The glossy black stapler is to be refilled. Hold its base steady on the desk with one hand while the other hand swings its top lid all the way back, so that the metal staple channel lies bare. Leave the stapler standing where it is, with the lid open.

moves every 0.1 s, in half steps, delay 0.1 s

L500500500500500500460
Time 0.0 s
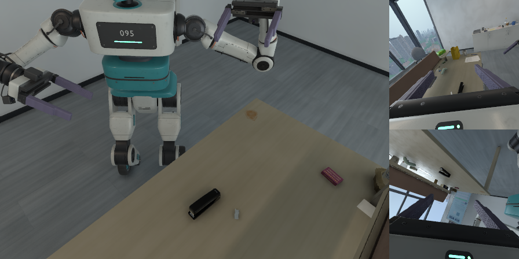C546 R420626388591538486506522597128e320640448 L534576405467529410409514538128e575628479

R511502494494500500500 L497510489503502500460
R527508484487500502500 L493524472508504497460
R545514473479498505500 L488542454512506495500
R562518464472498507500 L483558441515508492460
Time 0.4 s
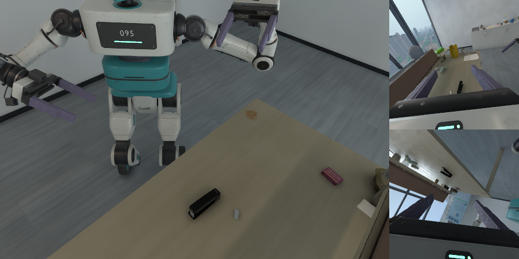C546 R424628386591538484505529596128e321641447 L533579401466534412410513541096e575627479

R571522456466500508500 L481568432519510490470
R575524455464500508500 L482574427519510490500
R577526453462500509500 L480578429519510490500
R578526455462500509500 L480580429521510489500
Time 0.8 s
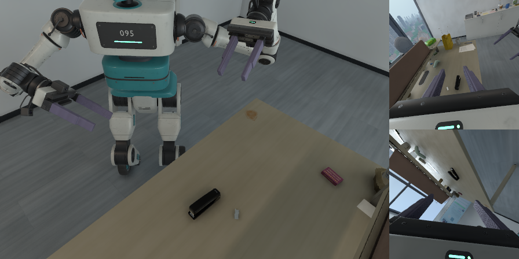C546 R440632376589538475501552585128e331645437 L529595386462548421414513549057e577621481

R577526456462500509500 L482580433519510490500
R571526456464500508500 L487576437518510492500e498340517
R571526456465500509500 L488576438519510490500e479328487
R574530456465500509500 L485580436519510490500
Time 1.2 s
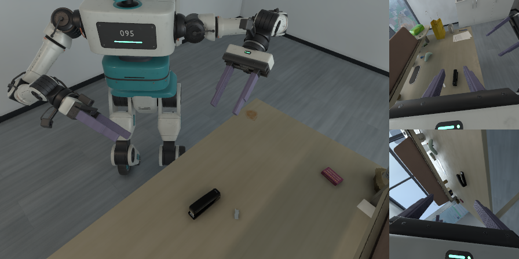C546 R457638367587536466496574568128e344650429 L526612372461563433419511558057e579594485

R575532455464500508500 L484584434519510490500
R575532455462500509500 L484586434519510490500
R574534456462500509500 L481586437519510490500
R574536456462500509500 L481588440519510490500
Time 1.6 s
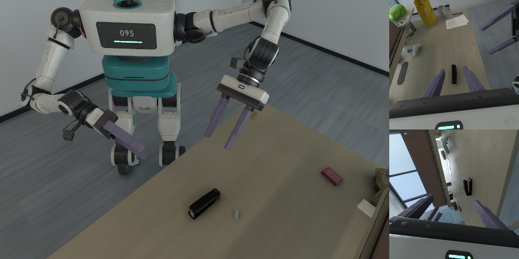C546 R474645357585531457490589545128e357653425 L522631358461576448425507565057e571571468

R574538456462500509500 L481590443521510492500
R573540455462500509500 L480592447521510492500
R568540457468500506500 L479590452515510492500
R562540461478500504500 L478584456
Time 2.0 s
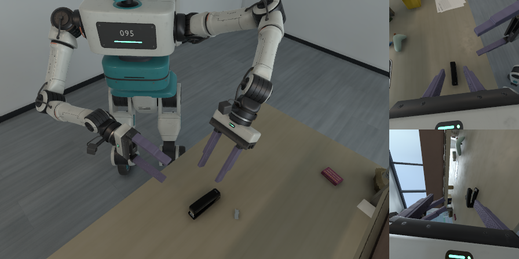C546 R490653348584523451484597518128e371655422 L518651346463586464430500572057e560571444

R553538467489500503500 L481574464501500499500
R540532474 L484558475
R524522482 L488538484
R509512492 L495518493
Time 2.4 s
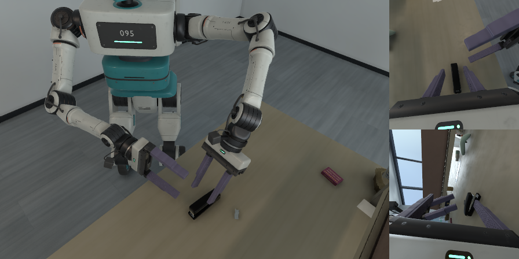C546 R501660342584521449482598510128e382653419 L515666339464587466431500573057e553579432

L499504499
hold
hold
R501500499 L500498500
R501498499e503510503 Le503508503
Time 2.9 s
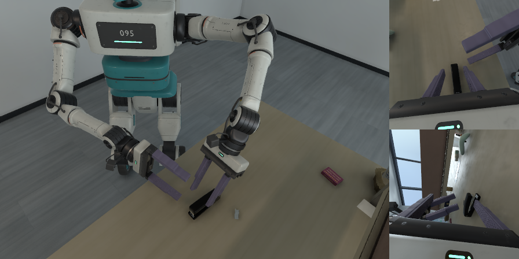C546 R501661341584521449482598511128e384652419 L514667339464587466431500572057e552580431

Re503518500 L500498500e503514505
Re501522499 Le502514504
Re500524497 Le500514506
Re500526494 Le499518507
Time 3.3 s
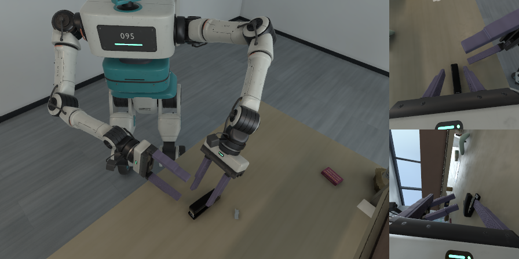C546 R502661341583521449482598511128e384655418 L514667339464587466431500572057e553582431

Re501530493 Le499522507
Re501530493 Le499522507
Re501528493 Le497522506
Re501524493 Le497520506
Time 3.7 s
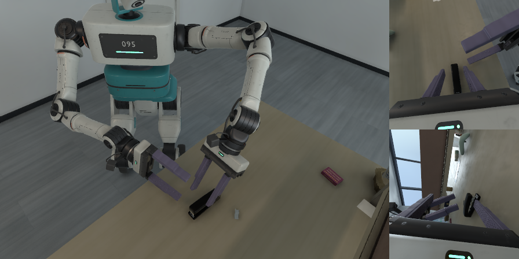C546 R502661341583521449482598511128e384662417 L514667339464587465431500572057e553587433

R500500500e500520494 L500500500e499518504
Re500516494 L500502500e499516504
R500502500 Le499512501
hold
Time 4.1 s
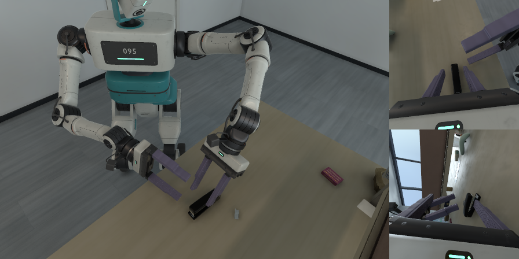C546 R502661341583521449482598511128e385666415 L514666339464587465431500572057e552591434

hold
R514514491 L493520493495500506500
R530530481 L487542488491500510500
R537532477 L485550484
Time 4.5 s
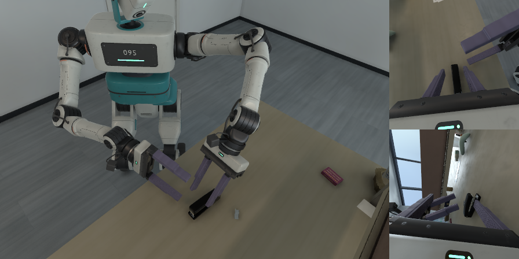C546 R503662340584521449482598511128e386666415 L514668338463586464431500572057e553593434

R533522478499500499500 L481540483
R523514483 L482532484
R518512489 L488526489
R510512495 L493516493
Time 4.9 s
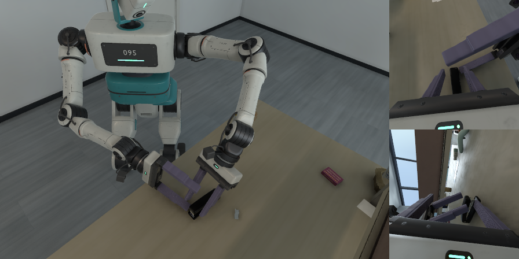C546 R510667336584520449483598510128e393663414 L510677335460584462431500572057e552598430

R503516497 L496510496499500501466
R500516500 L498506496
R500520500 L500504497500500500500
R500522500
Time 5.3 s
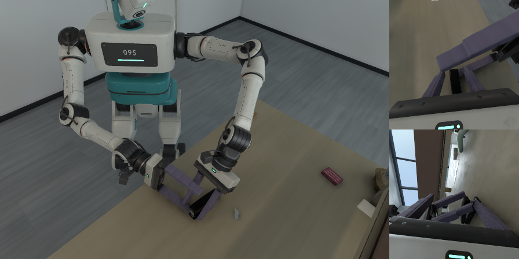C546 R511669335584519449483598510127e394662414 L509680334460583462431500572049e551600429

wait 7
L501504499
hold
hold
L501498499
L503492500
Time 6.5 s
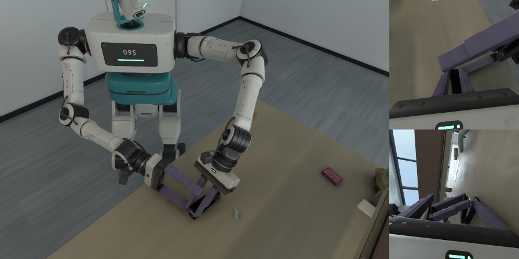C546 R511669335584519449484598509127e394663414 L509680334460583462431500573027e551600429

L504482501
L507474504
L510468507
L513464512
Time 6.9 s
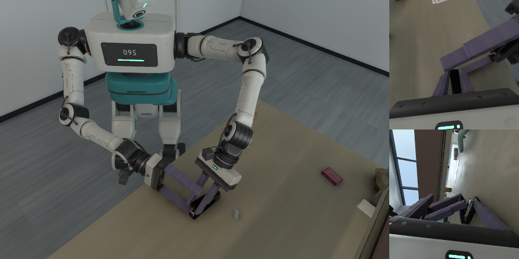C546 R511669335584519449484598509127e394663414 L509675334459583462431500573027e552598430

L522456520
L531450528
L542452537
L548460543
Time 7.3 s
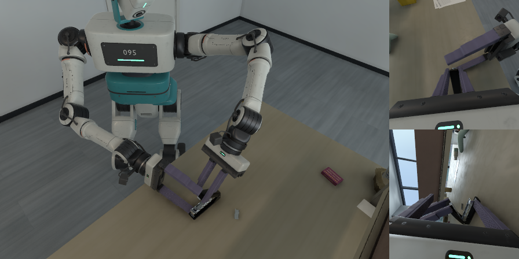C546 R511669335584519449484598509127e394663414 L515665339460583461431500572028e555593436

L554472548504500498500
L557482551505500497500
L558496552
L557508553504500496500
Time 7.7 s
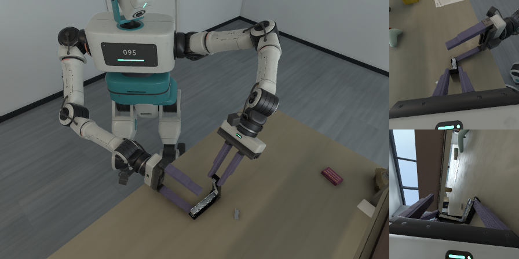C546 R511669335584519449484598509127e394663414 L526658350460584462431500573028e562591447

L557520551
L554532548505500497500
L549544544
L543554539
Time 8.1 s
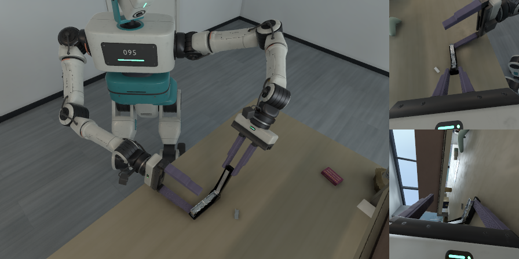C546 R511669335584519449484598509127e394663414 L538663361461585463431500573028e569594459

L537564533503500497500
L530568527504500496500
L519566517e509526505
L512562511
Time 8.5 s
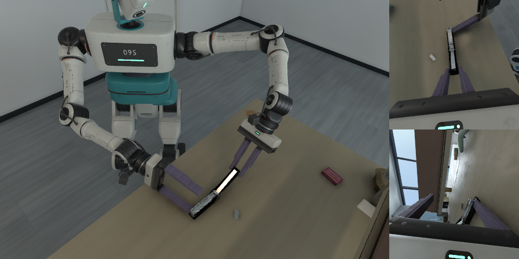C546 R511669335584519449484598509127e394663414 L545676368463586464431500573028e574600465

L506548505
L503532503504500498500
L501524501
L503520500
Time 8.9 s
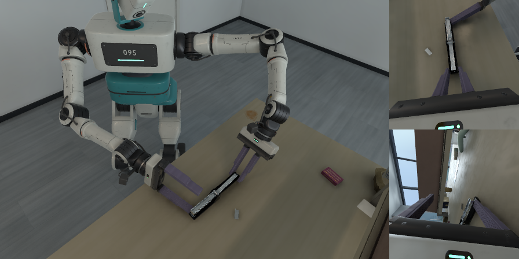C546 R511669335584519449484598509127e394663414 L546685369463586465431500572027e575604465

L503514500
hold
hold
L503510500501500499531
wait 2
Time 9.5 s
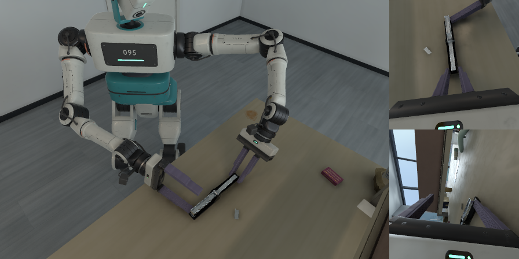C546 R511669335584518449484598509127e394663414 L546686369463586465431500572027e574605464

hold
hold
hold
R501514499 L503494500
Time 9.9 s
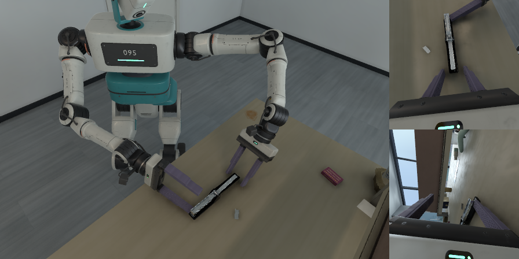C546 R511669335584519449484598509127e394663414 L546687369463586465431500572058e574605464

R501500499 L507486504
R495488503 L512470511
R482478511 L520450520
R462466525 L525432525
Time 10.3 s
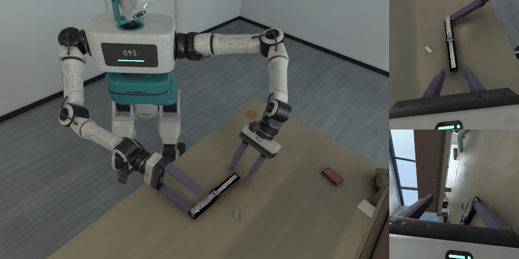C546 R510667336584520449483598510128e394663413 L548682371463586465431500572058e575604466

R440460537 L531426528
R429454544 L528430528
R429454544 L524440524
R447466533 L518460516
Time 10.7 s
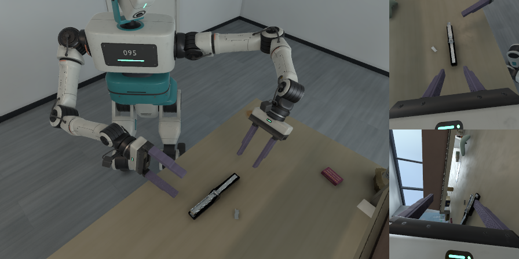C546 R497658344583520449483598510128e382668416 L554667377463586465431500572058e577606475

R475484516
L501498501
R500500500
L500500500
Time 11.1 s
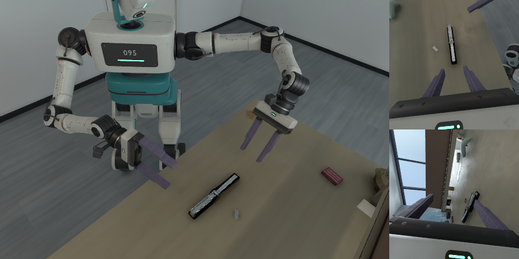C546 R492655347584520449483598511128e375669417 L556663378463586465431500572058e577607477

hold
hold
hold
hold
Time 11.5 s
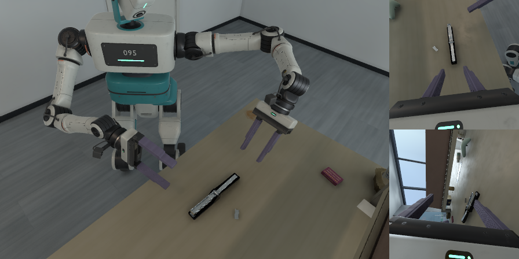C546 R492655347584520449483598510128e375669417 L556663378463586465431500572058e577606477

hold
hold
hold
hold
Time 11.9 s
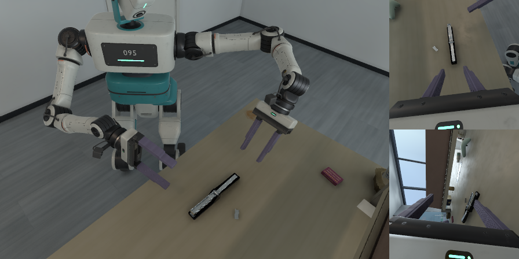C546 R492655347584520449483598510128e375669417 L556663378463586465431500572058e577606477

done
